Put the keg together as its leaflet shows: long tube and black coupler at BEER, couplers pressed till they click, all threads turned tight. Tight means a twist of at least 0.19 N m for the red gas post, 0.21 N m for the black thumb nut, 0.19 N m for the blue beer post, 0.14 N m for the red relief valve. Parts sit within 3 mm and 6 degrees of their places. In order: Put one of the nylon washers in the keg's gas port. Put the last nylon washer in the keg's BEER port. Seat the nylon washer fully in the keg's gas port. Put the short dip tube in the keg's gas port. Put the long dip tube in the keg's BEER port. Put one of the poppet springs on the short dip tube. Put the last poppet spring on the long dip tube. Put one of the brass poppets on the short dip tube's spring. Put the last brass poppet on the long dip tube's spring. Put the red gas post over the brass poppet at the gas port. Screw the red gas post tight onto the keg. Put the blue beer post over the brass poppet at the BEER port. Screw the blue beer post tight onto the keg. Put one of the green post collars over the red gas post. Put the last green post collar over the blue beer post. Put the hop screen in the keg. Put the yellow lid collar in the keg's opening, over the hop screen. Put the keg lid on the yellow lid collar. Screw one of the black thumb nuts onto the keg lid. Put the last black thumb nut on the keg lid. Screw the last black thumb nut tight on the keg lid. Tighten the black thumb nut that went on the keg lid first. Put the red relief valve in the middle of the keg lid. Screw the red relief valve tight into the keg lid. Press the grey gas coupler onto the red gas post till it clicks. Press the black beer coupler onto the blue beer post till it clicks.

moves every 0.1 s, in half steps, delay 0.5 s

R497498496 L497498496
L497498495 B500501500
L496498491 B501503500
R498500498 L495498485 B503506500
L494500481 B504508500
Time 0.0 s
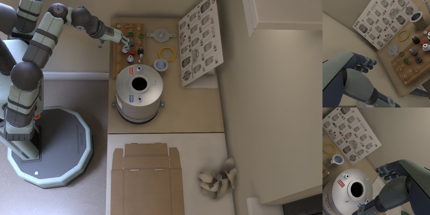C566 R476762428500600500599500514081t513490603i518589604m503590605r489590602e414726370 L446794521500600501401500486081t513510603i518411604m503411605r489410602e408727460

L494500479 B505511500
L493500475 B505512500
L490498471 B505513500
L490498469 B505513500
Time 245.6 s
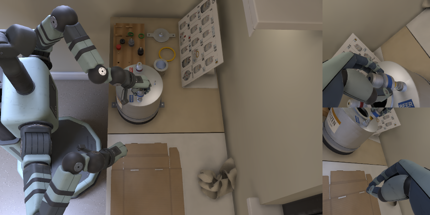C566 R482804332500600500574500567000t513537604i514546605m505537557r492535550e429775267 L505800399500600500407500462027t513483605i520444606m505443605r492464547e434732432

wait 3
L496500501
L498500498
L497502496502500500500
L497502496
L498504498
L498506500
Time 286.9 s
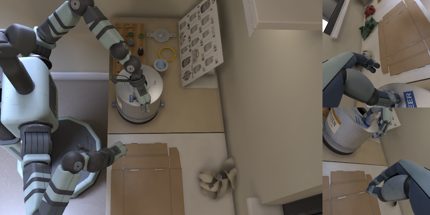C566 R482804333500600500574500567000t513537604i514546605m505537557r492535550e429775267 L505813391500600500447500585062t519499605i520424606m506425605r492466556e445744460

L487502517t500499500
L491500508
L496500503
hold
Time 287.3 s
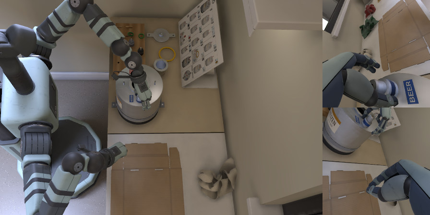C566 R482804332500600500574500567000t513537604i514546605m505537557r492535550e429775267 L506813396500600500447500585061t513498605i520424606m506425605r492466556e444744463

hold
hold
L501494494
L507490484
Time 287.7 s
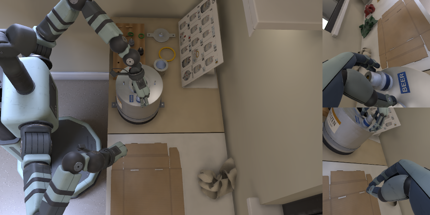C566 R482804333500600500574500567000t513537604i514546605m505537557r492535550e429775267 L504813399500600500447500585060t512497605i520424606m506425605r492466556e442744466

L508490480e513506483
L510490481
L515492493
L518494500
L522496497
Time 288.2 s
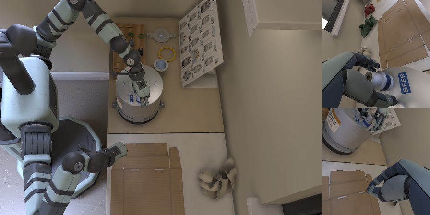C566 R482804333500600500574500567000t513537604i514546605m505537557r492535550e429775267 L505813398500600500447500585060t512497605i520424606m506425605r492466556e443744464

L522500489t499495500
L517500482t499492500
L509498476t500490501
L500498471t503489501
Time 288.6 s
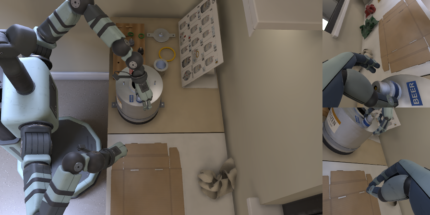C566 R482804333500600500574500567000t513537604i514546605m505537557r492535550e429775267 L508811395500600500446500584064t514501604i520424606m506425605r492466556e445745462

L490498471t506490501
L479498478t508492501
L472498483t511495501
L466498493t514499501
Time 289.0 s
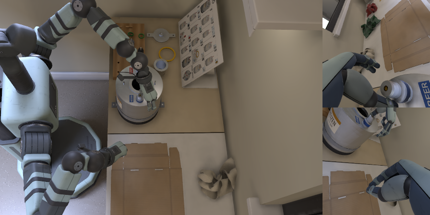C566 R483804333500600500574501567000t513537604i514546605m505537557r492535550e429775267 L512812394500600500446500584066t510503604i520424606m506425605r492466556e447746459

L466500503t512504500
L473498516t506506500
L482500520t498506500
L491500524t495505500
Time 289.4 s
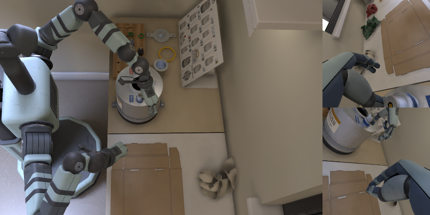C566 R483804332500600500574501567000t513537604i514546605m505537557r492535550e429775266 L512811388500600500447500585053t505490604i520424606m506425605r492466556e447745455

L497500523t494504500
L505498524t494503500
L511498524t493503500
L518500517
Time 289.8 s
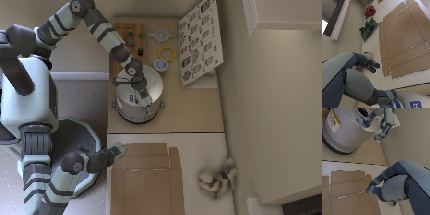C566 R482804333500600500574500567000t513537604i514546605m505537557r492535550e429775267 L506811389500600500447500585056t519492605i520424606m506425605r492466556e445744459

L524500507t494499500
L524498497t496497500
L518498490
L513500483t500495500
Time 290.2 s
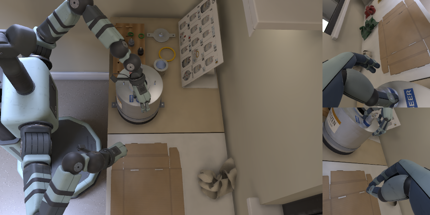C566 R482804332500600500574500567000t513537604i514546605m505537557r492535550e429775267 L506811393500600500446500584062t516498605i520424606m506425605r492466556e444744462

L508500478t502494500
L499498476t505494500
L489498476t507494500
L479498480t508496501
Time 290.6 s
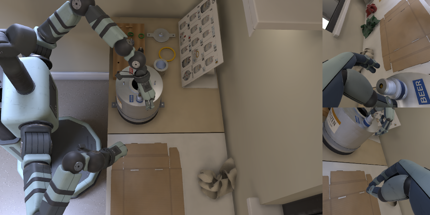C566 R483804333500600500574501567000t513537604i514546605m505537557r492535550e429775267 L511811394500600500446500584064t509501604i520424606m506425605r492466556e446745459

L472500485t510499501
L466500493t513502501
L462500502t514505501
L466498515t513509500e492498522
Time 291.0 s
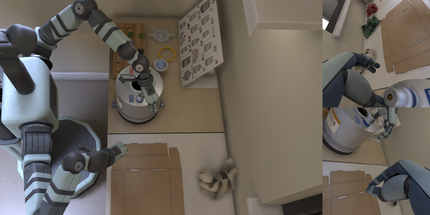C566 R483804333500600500574501567000t513537604i514546605m505537557r492535550e429775267 L513812390500600500447500585059t506496604i520424606m506425605r492466556e448746456

L477498525t505509500
L489502527t499506500
L499502523t494502500
L504498520t494500500
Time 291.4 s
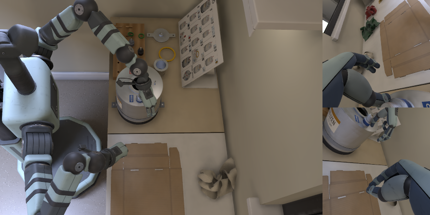C566 R483805332500600500574500567000t513537604i514546605m505537557r492535550e429775266 L509812386500600500448500585051t511488604i520424606m506425605r492466556e446744456

L508498519t494499500
L518498517t494498500
L523498512t493498500
L515500505t494496500
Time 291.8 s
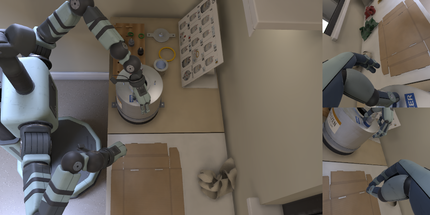C566 R482804333500600499574501567000t513537604i514546605m505537557r492535550e429775267 L505812391500600500447500585061t518498604i520424606m506425605r492466556e444744461

Lt496495500
Lt498494501
Lt500494501
L498498500t502494501
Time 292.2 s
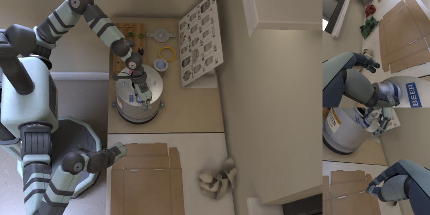C566 R482804333500600500574500567000t513537604i514546605m505537557r492535550e429775267 L508812395500600500446500584064t515501604i520424606m506425605r492466556e445745462

L507498496t503494501
L516498489t504494500
L514500481t505494500
L509500476
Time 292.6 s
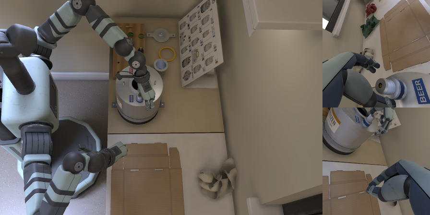C566 R483804333500600500574500567000t513537604i514546605m505537557r492535550e429775267 L509812395500600500447500585062t508499604i520424606m506425605r492466556e445745461

L499498474t507494501
L488498472t508493501
L479498476t509494501
L471498479t513492501
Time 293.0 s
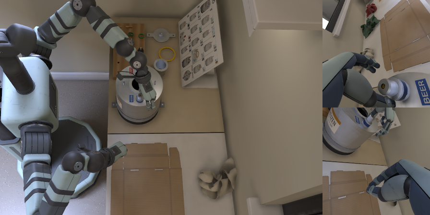C566 R482804333500600500574500567000t513537604i514546605m505537557r492535550e429775267 L511812394500600500447500585062t509499604i520424606m506425605r492466556e446746460

L465500487t516497501
L460500496t518502501
L466498513t513507500
L480498522t501507500
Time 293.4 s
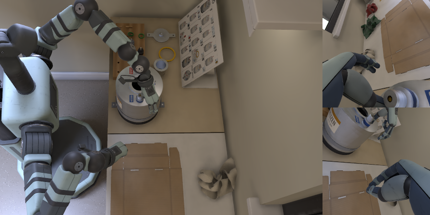C566 R483804333500600500574501567000t513537604i514546605m505537557r492535550e429775267 L513812390500600500447500585062t505499604i520424606m506425605r492466556e448746456

L493502526t494506500
L499502525t492504500
L504498522t494502500
L511496522t493501500
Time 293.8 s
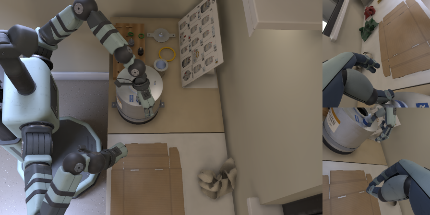C566 R483804332500600500574500567000t513537604i514546605m505537557r492535550e429775266 L508812387499600500448499585052t517489605i520424606m506425605r492466556e446744457

L518498517t493500500
L524500509t493498500
L524500499t494497500
L520500490t497495500
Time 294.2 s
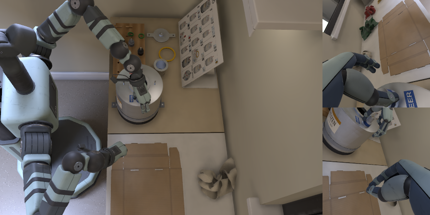C566 R483804333500600500574501567000t513537604i514546605m505537557r492535550e429775267 L505812392500600500447500585060t518497605i520424606m506425605r492466556e444744461

L514498481
L507498476t502494500
L497498476
L489498478t506495501
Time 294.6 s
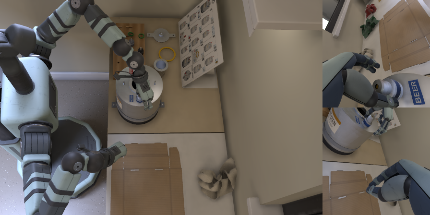C566 R482804333500600500574500567000t513537604i514546605m505537557r492535550e429775267 L509812395500600500446500584064t512501604i520424606m506425605r492466556e445745461

L479500480t508497501
L472500485t511499501
L466500493t513502501e498500509
L462500502t515506501
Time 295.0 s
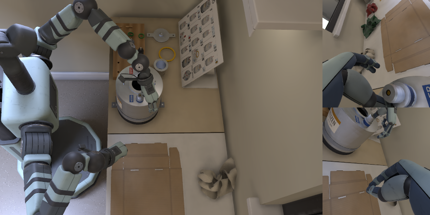C566 R483804333500600500574500567000t513537604i514546605m505537557r492535550e429775267 L513812391500600500447500585060t506497604i520424606m506425605r492466556e448746456

L466500515t513510501
L476500523t507511500
L489500527t500507500
L499500525t494502500
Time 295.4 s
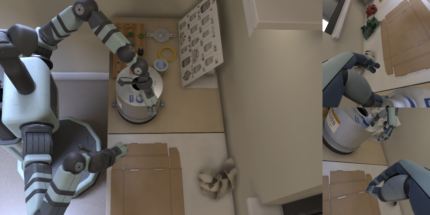C566 R483805332499600500574501567000t513537604i514546605m505537557r492535550e429775267 L512812388500600500447500585053t504490604i520424606m506425605r492466556e447745455

L504500522t493500500
L506498519
L499500525t494498500
L490502529
